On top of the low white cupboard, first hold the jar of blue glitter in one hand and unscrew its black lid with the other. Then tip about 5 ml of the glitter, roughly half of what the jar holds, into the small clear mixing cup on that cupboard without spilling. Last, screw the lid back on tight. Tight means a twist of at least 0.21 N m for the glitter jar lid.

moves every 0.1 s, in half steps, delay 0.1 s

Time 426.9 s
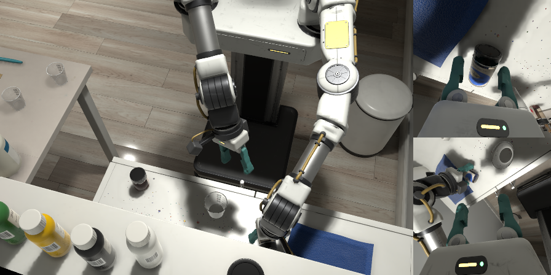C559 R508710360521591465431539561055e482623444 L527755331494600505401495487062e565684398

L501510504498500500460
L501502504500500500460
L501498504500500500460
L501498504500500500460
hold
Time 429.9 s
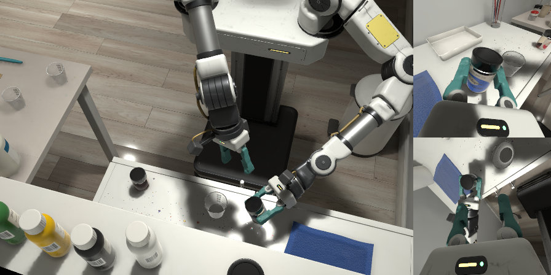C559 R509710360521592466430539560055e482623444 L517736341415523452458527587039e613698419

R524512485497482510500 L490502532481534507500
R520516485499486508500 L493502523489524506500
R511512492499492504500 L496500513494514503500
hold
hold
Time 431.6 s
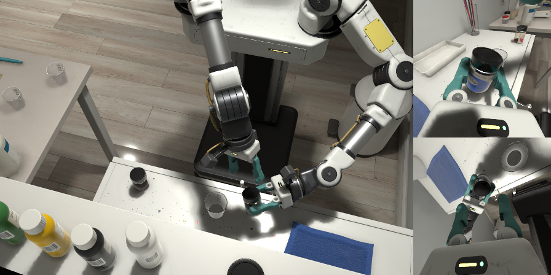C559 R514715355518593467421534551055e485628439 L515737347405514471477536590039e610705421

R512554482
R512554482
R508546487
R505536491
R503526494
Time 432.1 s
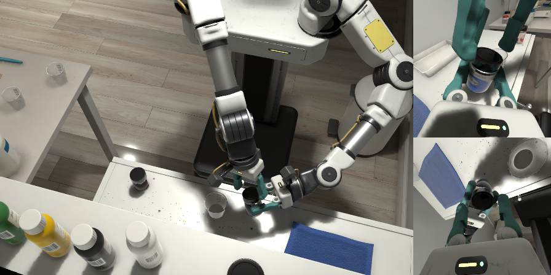C559 R516729351518593467421534551055e488637432 L515737347405514471477536590039e610705421

R502512498500500500500
hold
hold
R498498502498500500460
R498498502500500500460
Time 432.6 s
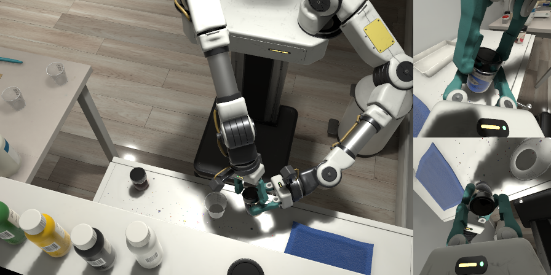C559 R517731350518593468421534551055e488640430 L515737347405514471477536590039e610705421

R500498502500500500460
hold
hold
R498498502500500500460
R498496502498494502490
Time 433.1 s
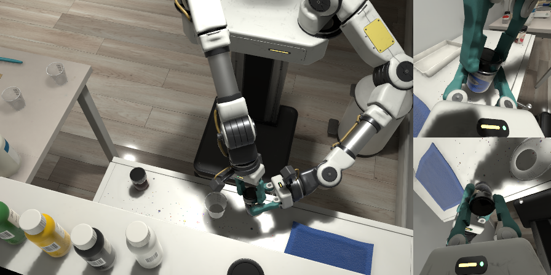C559 R517731350518593468421533552041e489640430 L515737347405514471477536590039e610705421

R498496502492458515490
R498496502484418529490
R498496502479396535500
R498496502479394537500 L498500502
R498496502479394537500
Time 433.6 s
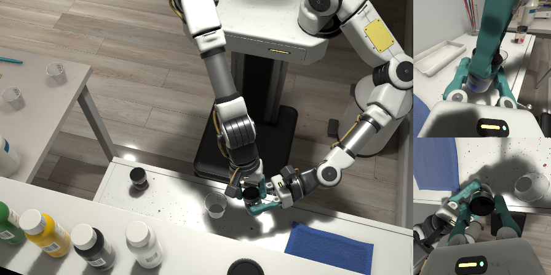C559 R517731350518593467402518496041e485641430 L515737347405513471477536590039e610705421

R500496502479394537500
R498496502479394537500
R498496502479394537500
R498496502479396537500
R501496504479396537500
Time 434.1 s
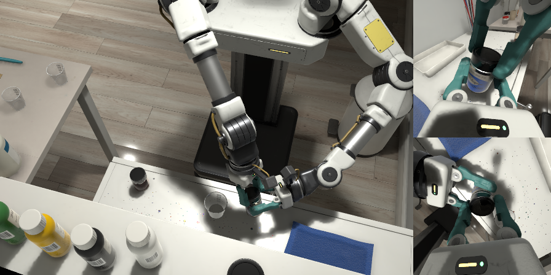C559 R517731350518593468447482417041e479643429 L515737347405513471477536590039e610705421

R501496504479394537500
R500496502479394535500
R498496502479394535500
R498496502477396536500
R501496504477394538500e475518497
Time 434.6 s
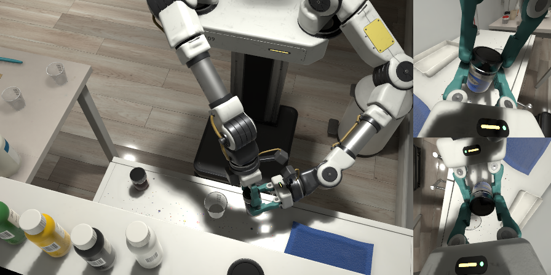C559 R517731350518593468544463418041e474646428 L515737347405513471477536590039e610705421

R501496504479394537500
R499496504479394535500
R499496504479396535500
R501496504479394537500
R501496504480402533500
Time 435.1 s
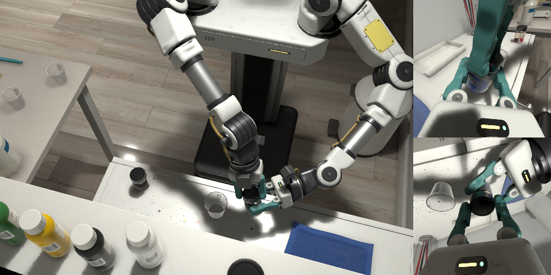C559 R517731350518593467598481498041e468650427 L515737347405513471477536590039e610705421

R498496502487436520500
hold
R499496504498496502500
hold
hold
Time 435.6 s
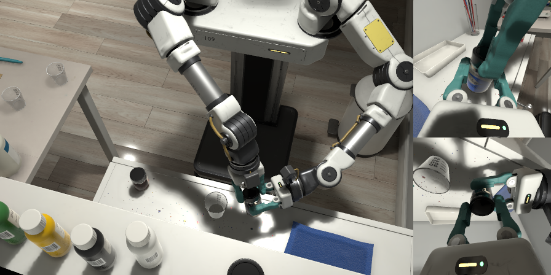C559 R517731350518593467593495535041e467652427 L515737347405513471477536590039e610705421

R498496502500500500514
hold
hold
hold
hold
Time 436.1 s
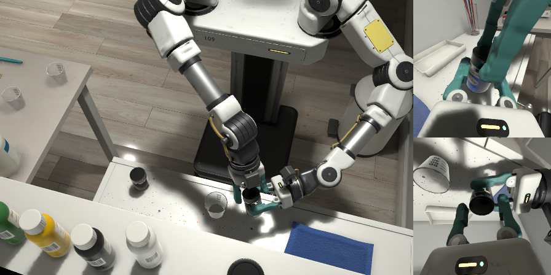C559 R517731350518593468593495535055e467652427 L515737347405514471477536590039e610705421

hold
R499498504505522491500
R501498504511564476500
R500498502518594467500
R498500502521604463500
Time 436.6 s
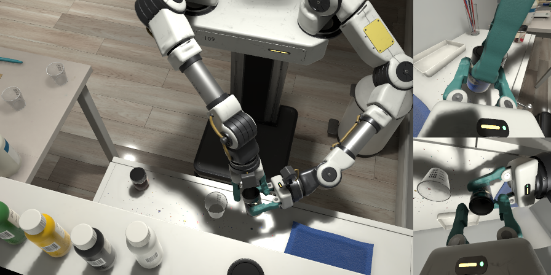C559 R517731350518593467598483507055e467651427 L515737347405514471477536590039e610705421

R498498502521606463500e512492500
R499498504521606463500
R499498504521606463500
R498498502521606463500
R500498502521606463500
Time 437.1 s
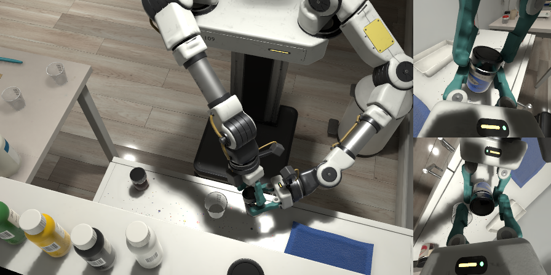C559 R517731350518593468552463423055e471647428 L515737347405514471477536590039e610705421

R498496502519606463500
R498498502519606463500
R498498502521604463500
R498498502521606463500
R499496504521606463500
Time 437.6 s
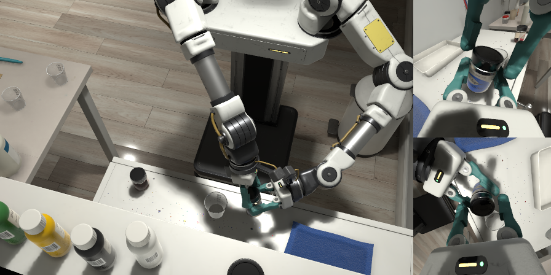C559 R517731350518593467455478413055e477644428 L515737347405514471477536590039e610705421

R501498504521606463500
R500498502521604463500
R498498502521604463500
R498498502521606463500
R498498502521604465500
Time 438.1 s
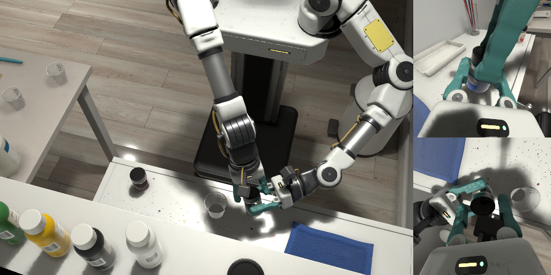C559 R517731350518593468402515487055e484641430 L515737347405514471477536590039e610705421

R498498502521606463500
R498498502514582472500
R499498504506542487500
R499498504501512496500
R498498502
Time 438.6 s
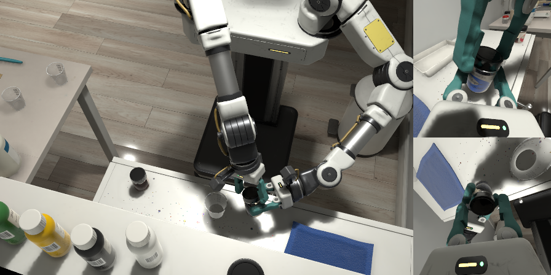C559 R517731350518593467421533552055e489640431 L515737347405514471477536590039e610705421

R498498502500498500460
R498498502500500500460
R498498502500500500460
hold
R499498504500500500460
R498498502500500500490
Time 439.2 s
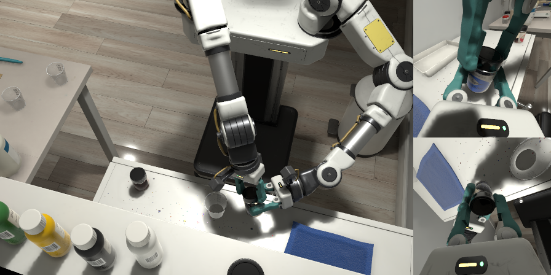C559 R517731350518593467421533552041e489640431 L515737347405514471477536590039e610705421

R498498502495476509490
R498498502487436522490e477508495
R498498502482406533500
R498496502479396537500
R500496502479396537500
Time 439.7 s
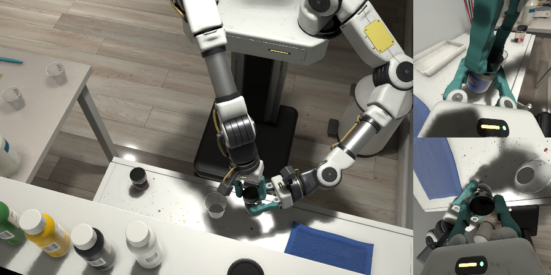C559 R517731350518593468404524515041e485641430 L515737347405514471477536590039e610705421

R500498502479394537500
R500498502479396537500 L499498504500500498500
R498498502479396537500
R498498502479394537500
R498498502479394537500 L496498503
